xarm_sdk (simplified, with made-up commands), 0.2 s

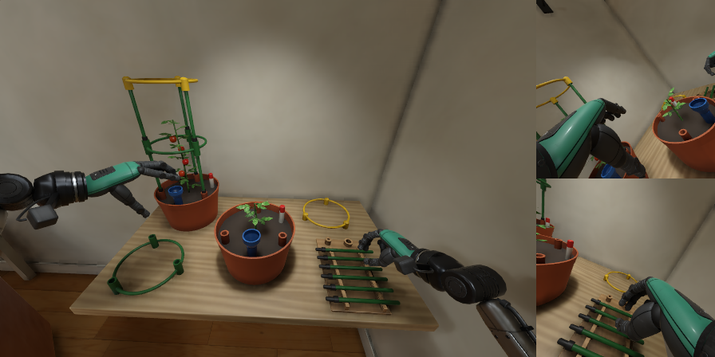R 513 -305 143, 37 28 -88, 93 -14 35, 20, tips 15 29 125, 24 65 125, 6 64 126, -10 40 66, -22 39 59. L 587 229 307, 41 -45 -79, -54 59 -61, 96, tips 15 9 124, 21 -102 125, 4 -103 125, -12 -103 122, -27 -98 105. Base. Head -4 19. Camera 174 -7 575, 87 -7 -49, -7 -100 1
right.set_servo_cartesian([512.8, -304.9, 142.7, 158.4, -18.2, 88.5])
right.set_gripper_position(181)
right.move_thumb(15.0, 29.1, 124.7)
right.move_index(23.8, 64.6, 125.2)
right.move_middle(6.4, 64.3, 125.6)
right.move_ring(-9.9, 39.9, 66.0)
right.move_little(-21.5, 39.2, 59.1)
left.set_servo_cartesian([586.9, 228.7, 306.7, -142.5, -0.3, -137.8])
left.set_gripper_position(850)
left.move_thumb(15.1, 8.8, 124.1)
left.move_index(21.1, -102.4, 125.3)
left.move_middle(4.0, -102.6, 125.3)
left.move_ring(-12.5, -102.9, 121.6)
left.move_little(-27.2, -98.4, 105.3)
base.move(0.0, 0.0, 0.0)
head.move(-4.1, 18.9)

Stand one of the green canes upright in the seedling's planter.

right.set_servo_cartesian([477.9, -336.0, 117.4, 152.5, -12.0, 87.6])
right.set_gripper_position(179)
right.move_thumb(14.9, 29.1, 124.2)
right.move_ring(-10.0, 40.2, 65.4)
right.move_little(-21.3, 39.3, 59.1)
left.set_servo_cartesian([586.9, 228.8, 306.8, -142.5, -0.2, -137.8])
left.move_thumb(15.2, 8.9, 124.3)
left.move_index(21.1, -102.4, 125.5)
left.move_middle(4.0, -101.9, 125.8)
left.move_ring(-12.6, -102.9, 121.5)
left.move_little(-28.0, -101.3, 103.8)
base.move(-0.2, 0.0, 0.0)
head.move(-4.1, 19.0)
